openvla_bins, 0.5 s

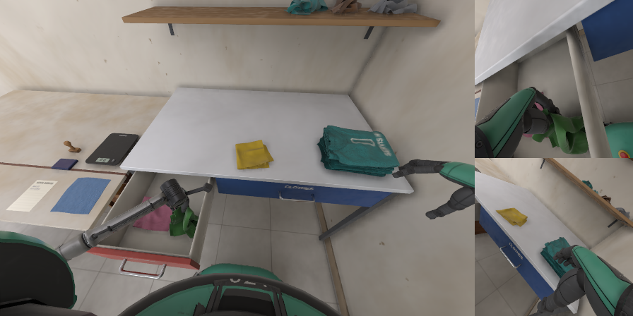R 432 84 383, -8 51 85, -23 -84 48, 88, tips 15 -5 125, 21 99 125, 4 98 125, -13 99 122, -28 99 105. L -209 219 639, -1 87 49, 37 46 -81, 0, tips 7 -56 118, 23 -47 124, 4 -71 124, -13 -58 122, -28 -59 109. Base. Head 6 46. Camera 1353, -1 -65 -76

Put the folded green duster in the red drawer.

128 128 128 128 128 128 234 128 128 128 128 128 128 128 128 128 128 128 128 128 128 128 130 124 156 111 139 136 0 128 128 128 128 128 128 128 128 128 128 128 128 128 128 128 128 128 128 128 128
